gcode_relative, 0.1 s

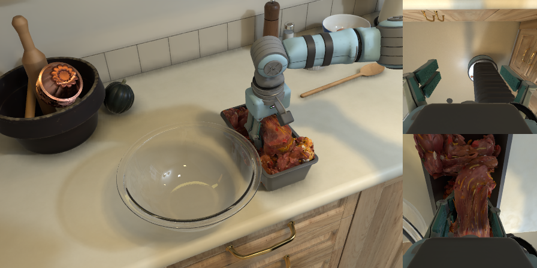R 275 -605 972, -10 -13 -99, -100 0 10, 48. L 551 212 1059, 0 0 -100, 0 -100 0, 120. Camera 642 3 1600, -24 -71 -66, -93 37 -6

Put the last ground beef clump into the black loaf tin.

T1 G91 G1 X0.0 Y0.0 Z0.0 A0.0 B0.0 C0.0 S47.4
